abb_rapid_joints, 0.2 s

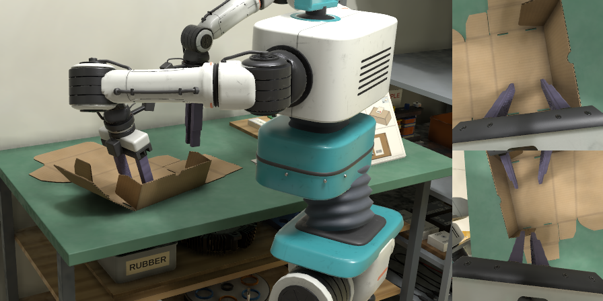R joints 112 24 -119 108 104 -66 16, 412 -86 113, 1 0 -100, 87 -49 1, 15. L joints 86 29 -107 88 100 -58 -46, 470 59 18, -6 -30 -95, -98 19 0, 69. Torso joints 385. Base. Camera -509 1312 707, 48 -81 -35, -85 -52 4
T_ROB_R: MoveAbsJ [111.7,23.8,-118.8,107.7,103.7,-65.8,15.6], vmax, fine, tool0;
T_ROB_R: g_MoveTo 15.1;
T_ROB_L: MoveAbsJ [85.7,28.8,-107.0,88.3,100.3,-57.7,-46.2], vmax, fine, tool0;
T_ROB_L: g_MoveTo 69.3;
Set_torso [384.8];
Set_base [0.0,0.0,0.0];

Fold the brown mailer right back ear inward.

T_ROB_R: MoveAbsJ [112.1,27.0,-121.8,104.9,103.8,-64.5,23.6], vmax, fine, tool0;
T_ROB_L: MoveAbsJ [84.7,28.4,-107.4,87.5,99.9,-56.9,-46.7], vmax, fine, tool0;
T_ROB_L: g_MoveTo 69.5;
Set_base [-0.1,0.0,0.0];
